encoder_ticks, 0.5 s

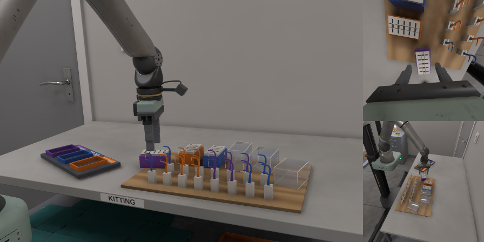R joints 34 29 17 110 -12 43 65, 493 -163 74, 0 0 -100, -96 -27 0, 62. Torso joints 520. Base. Camera -343 -639 359, 88 41 -23, 41 -91 -5
2430,2377,2243,3298,1906,2535,2789,62,520,0,0,2048

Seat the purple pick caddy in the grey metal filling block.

2428,2406,2235,3301,1902,2505,2787,62,520,0,0,2048
